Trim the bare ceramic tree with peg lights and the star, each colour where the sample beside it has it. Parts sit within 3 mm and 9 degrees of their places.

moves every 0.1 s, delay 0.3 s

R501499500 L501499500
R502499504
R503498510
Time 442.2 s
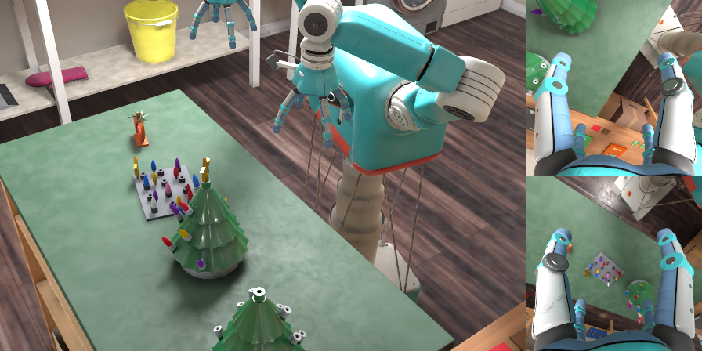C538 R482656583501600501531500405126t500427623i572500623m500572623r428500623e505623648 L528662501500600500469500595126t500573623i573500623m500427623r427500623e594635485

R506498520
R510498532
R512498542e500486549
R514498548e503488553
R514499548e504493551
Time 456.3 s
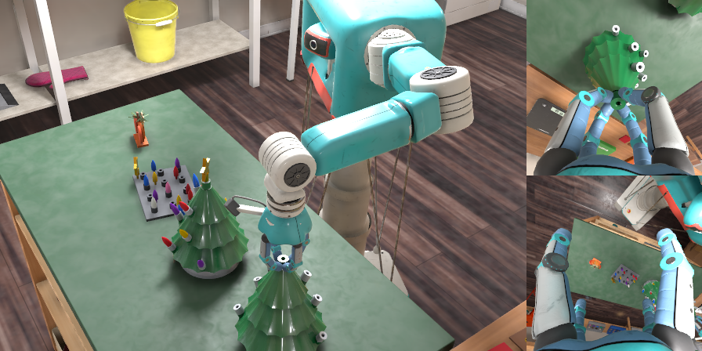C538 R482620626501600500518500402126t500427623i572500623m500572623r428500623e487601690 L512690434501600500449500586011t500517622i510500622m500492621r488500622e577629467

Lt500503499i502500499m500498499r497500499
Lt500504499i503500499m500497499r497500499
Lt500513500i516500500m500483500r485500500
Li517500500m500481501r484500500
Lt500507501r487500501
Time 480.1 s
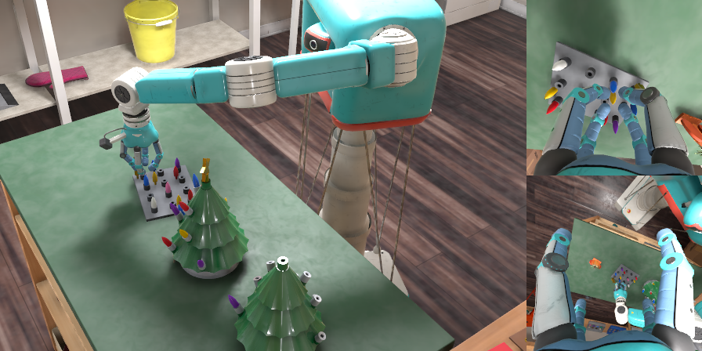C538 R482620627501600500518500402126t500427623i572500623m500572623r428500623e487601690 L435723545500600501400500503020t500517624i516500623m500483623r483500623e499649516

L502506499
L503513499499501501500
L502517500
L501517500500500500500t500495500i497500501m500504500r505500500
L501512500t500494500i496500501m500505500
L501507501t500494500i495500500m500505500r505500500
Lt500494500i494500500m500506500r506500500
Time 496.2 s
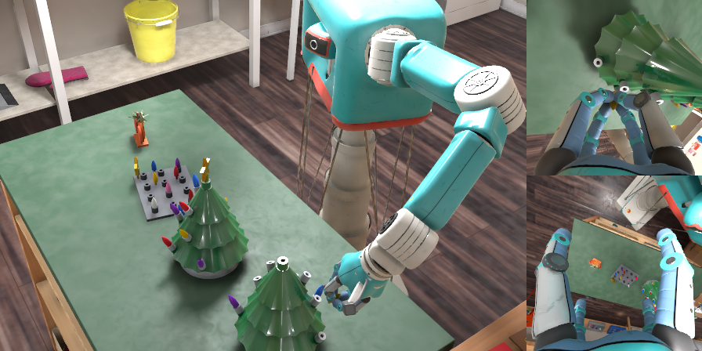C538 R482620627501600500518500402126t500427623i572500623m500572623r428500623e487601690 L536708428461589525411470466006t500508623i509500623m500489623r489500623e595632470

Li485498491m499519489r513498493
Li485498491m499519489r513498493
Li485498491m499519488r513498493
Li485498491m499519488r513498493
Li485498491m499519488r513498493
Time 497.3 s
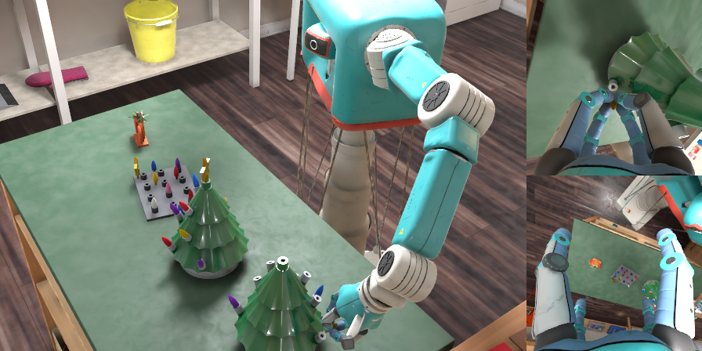C538 R482620627501600500518500402126t500427623i572500623m500572623r428500623e487601690 L534717422459588524412469465006t500508623i509500623m500489623r489500623e583633467

L497506502i485498491m499519488r513498493
L498505502i485498491m499519488r513498493
L498503501i485498491m499519488r513497493
L499502501i485498491m499519488r513497493
Lt500493496i492499496m499510495r507499497
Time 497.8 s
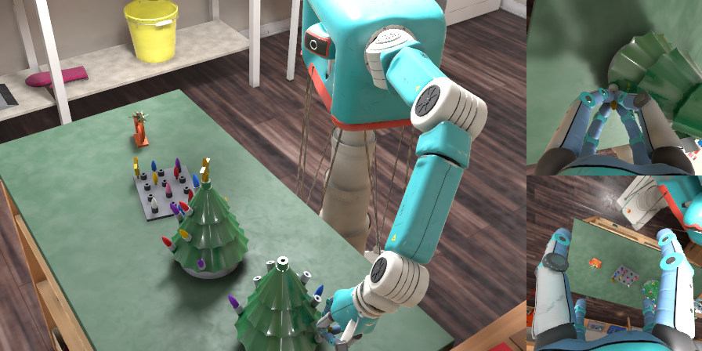C538 R482620627501600500518500402126t500427623i572500623m500572623r428500623e487601690 L533721423460588524412469465006t500508623i509500623m500489623r489500623e580635466

Lt500500501i499500500m500501500r501500500
Lt500501500i501500500m500499500r498500500
Lt500502500i502500500m500497500r497500500
L502495500t500503499i503500499m500496499r496500499
L505488498t500507499i506500499m500494499r494500499
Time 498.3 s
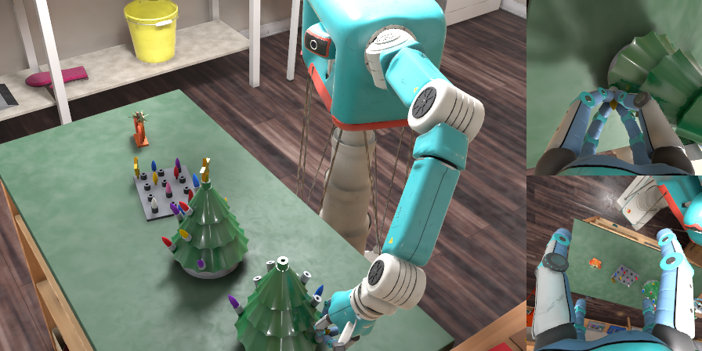C538 R482620627501600500518500402126t500427623i572500623m500572623r428500623e487601690 L532722423460588524412469465008t500510624i510500624m500488624r489500624e579635466

L509480501m500496500r496500500
L510474509t500504500i504500500m500499500
L510471522500500499500e540485512
L507469534499500498500m500501500e545483517
L503469542498500497500e543484520
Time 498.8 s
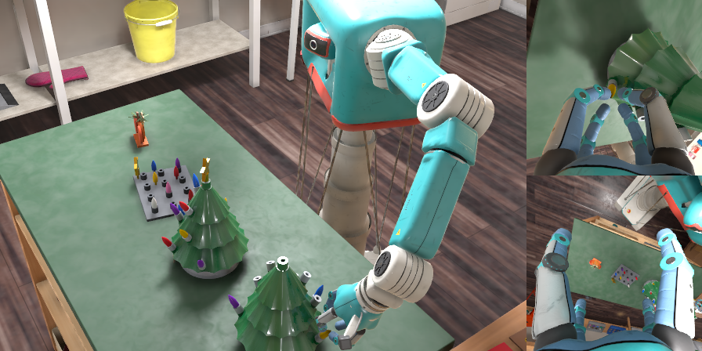C538 R482620627501600500518500402126t500427623i572500623m500572623r428500623e487601690 L535716424460588524412470465020t500516623i516500623m500482623r483500623e583633467

L497472546e535487519
L492477548499500498500e525489516
L488482549499500497500e517490513
L484486550499500497500e510492509
L481488549498500496500e502493505
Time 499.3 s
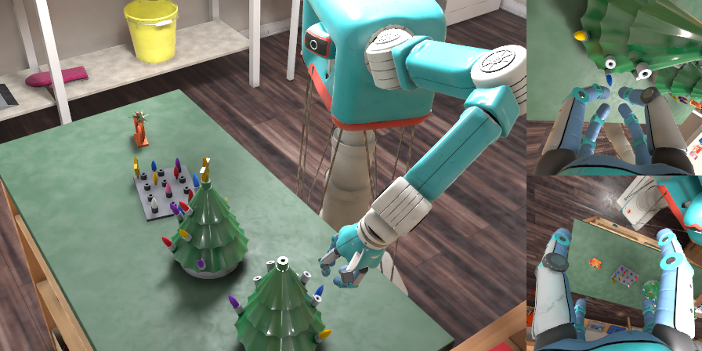C538 R482620627501600500518500402126t500427623i572500623m500572623r428500623e487601690 L536701444463590522411471465020t500517623i517500623m500483623r483500623e605625476

L479490549498500496500e494495500
L477493548498500496500e490496496
L475494547498500496500e483500491
L473495547498500495500
L471496546498500495500
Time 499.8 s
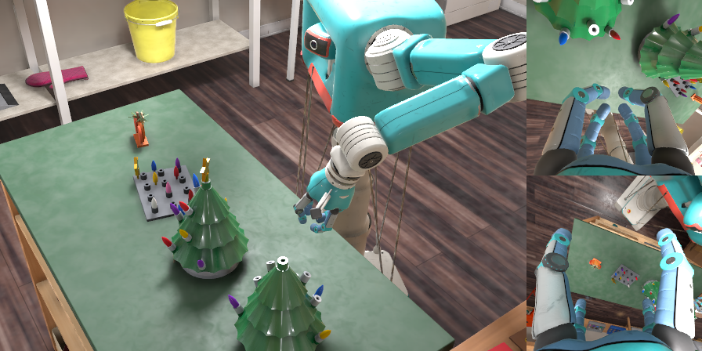C538 R482620627501600500518500402126t500427623i572500623m500572623r428500623e487601690 L526695471469593518409476467020t500517623i517500623m500483623r483500623e609621480

L471498545498499495500
L470499544497499495500
L468500544497500495500
L467501543497500496500
L466502541497499496500e433520494
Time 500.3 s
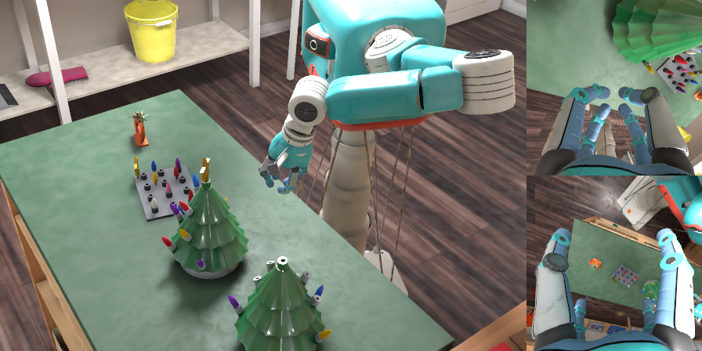C538 R482620627501600500518500402126t500427623i572500623m500572623r428500623e487601690 L511693496478597514407484468020t500517623i517500623m500483623r483500623e594623472

L464504539498499495500e429518503
L463506538498500495500e431516510
L462510536497500496500
L460511535497500496500
L459513532498500497500
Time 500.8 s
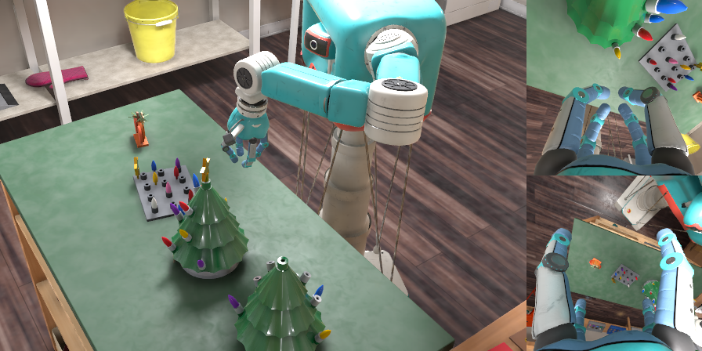C538 R482620627501600500518500402126t500427623i572500623m500572623r428500623e487601690 L492695519487599508406491468020t500517623i517500623m500483623r483500623e559634467

L458515529498500497500
L458517526498500497500
L457518523499500498500
L457521521499500498500
L457523519499500499500
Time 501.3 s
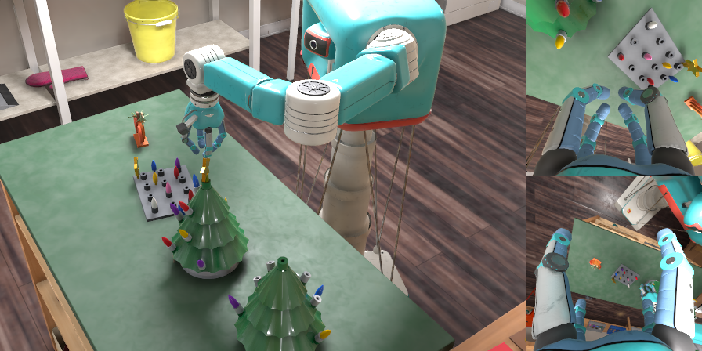C538 R482620627501600500518500402126t500427623i572500623m500572623r428500623e487601690 L470703536495600504405497469020t500517623i517500623m500483623r483500623e526643480

L459524516499500499500
L463525512499500499500
L472522508499500500500
L484516504499500500500
L493509501
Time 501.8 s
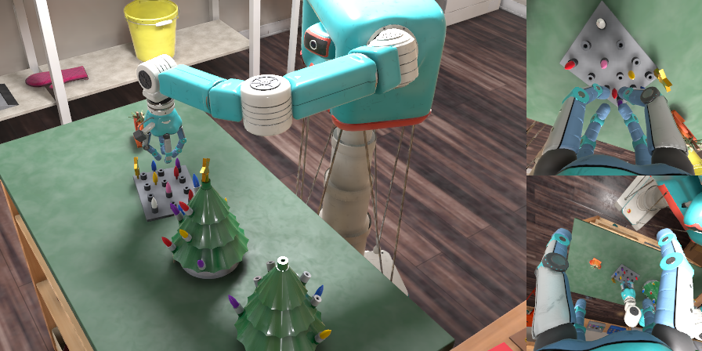C538 R482620627501600500518500402126t500427623i572500623m500572623r428500623e487601690 L446716547500600502405500469020t500517623i517500623m500483623r483500623e507653501

L498503500
hold
hold
L502507500
L503515501
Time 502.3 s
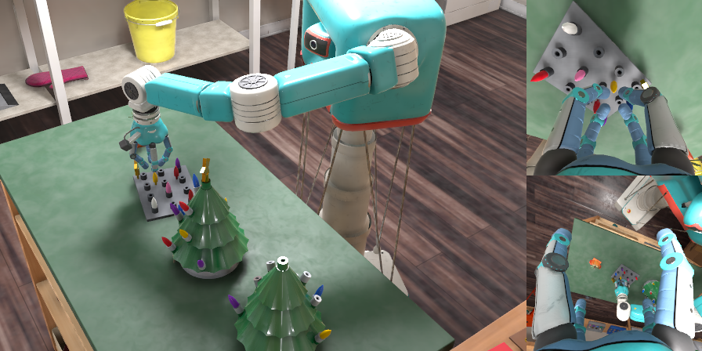C538 R482620627501600500518500402126t500427623i572500623m500572623r428500623e487601690 L440723548500600501405500469020t500517623i517500623m500483623r483500623e501658511

L502519501
L501518500t500496500i496500500m500504500r504500500
L501513500t500495500r505500500
L501507500t500495500i495500500m500504500r505500500
Lt500495500i495500500m500505500r505500500
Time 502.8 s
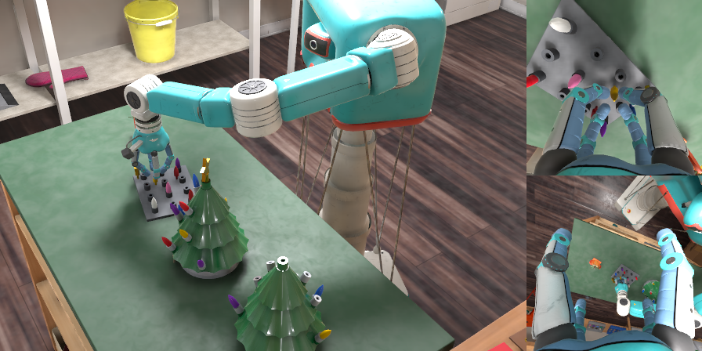C538 R482620627501600500518500402126t500427623i572500623m500572623r428500623e487601690 L440730549500600501405500469020t500517623i517500623m500483623r483500623e502661512

L501499500t500495500i495500500m500505500r505500500
Lt500495500i495500500m500505500r506500500
Lt500497498i497500498m500504498r504500498
Lt500493495i490500494m500510494r510500494
L501498500t500489493i484500490m500516490r516500490
